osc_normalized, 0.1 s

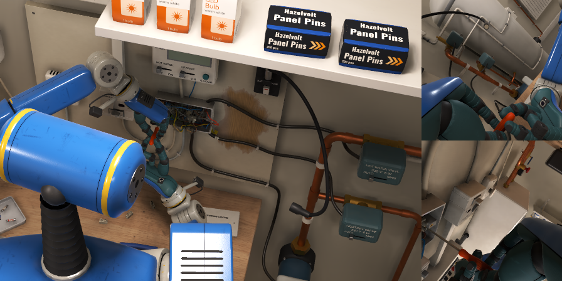R 585 -78 292, 21 1 98, 17 98 -4, 0, tips 14 38 124, 16 58 125, 7 45 63. L 606 -81 302, 17 -7 -98, 17 98 -4, 0, tips 15 -35 124, 16 -55 125, 7 -45 63. Camera -590 -215 1515, 70 0 -71, 6 -100 6

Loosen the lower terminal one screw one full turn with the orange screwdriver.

[0.005, -0.004, -0.003, 0.000, 0.000, 0.000, 0.99, 0.000, 0.000, 0.000, 0.000, 0.000, 0.000, 0.000, 0.000, 0.000, 0.006, -0.004, -0.003, 0.000, 0.000, 0.000, 1.00, 0.000, 0.000, 0.000, 0.000, 0.000, 0.000, 0.000, 0.000, 0.000]
